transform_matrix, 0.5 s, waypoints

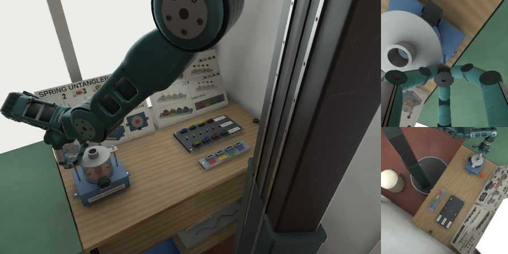R 473 -242 162, -1 -1 -100, 84 54 -1, 23, tips 0 -20 152, 16 10 151, -18 10 152. Base. Camera 107 386 759, -3 -80 -60, -100 4 0
matrix: -0.537 0.844 -0.008 0.473 0.844 0.537 -0.006 -0.242 -0.001 -0.010 -1.000 0.162; gripper: 0.023; thumb: 0.000 -0.020 0.152; index: 0.016 0.010 0.151; middle: -0.018 0.010 0.152
base: 0.000 0.000 0.000

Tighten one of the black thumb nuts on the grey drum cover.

matrix: -0.713 0.702 -0.002 0.473 0.702 0.713 -0.002 -0.242 0.000 -0.003 -1.000 0.163; gripper: 0.027; thumb: 0.000 -0.023 0.152; index: 0.018 0.010 0.152; middle: -0.019 0.011 0.152
base: 0.000 0.000 -0.001
